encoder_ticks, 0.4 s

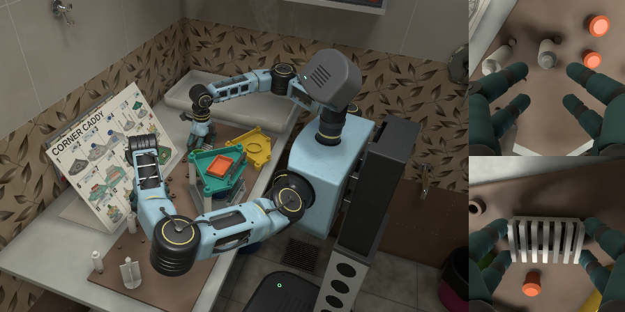R joints 97 23 -98 82 -83 86 -34, 518 -76 38, 0 0 -100, 4 -100 0, 68, tips 19 -42 131, 19 42 131, -19 40 131, -19 -44 131. L joints 117 69 -108 113 101 -93 93, 430 298 98, 0 0 -100, -64 -77 0, 35, tips 19 26 131, 19 -25 131, -19 -25 131, -19 25 131. Torso joints 612. Base. Camera -135 835 904, 38 -68 -63, -85 -52 4
3153,2314,934,2983,1104,3025,1659,68,19,-42,131,19,42,131,-19,40,131,-19,-44,131,3382,2832,815,3331,3202,992,3102,35,19,26,131,19,-25,131,-19,-25,131,-19,25,131,612,0,0,2048

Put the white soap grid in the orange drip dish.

3155,2316,935,2985,1105,3027,1659,53,19,-36,131,19,31,131,-19,30,131,-19,-35,131,3381,2832,815,3331,3202,992,3102,35,19,26,131,19,-25,131,-19,-25,131,-19,25,131,612,0,0,2048
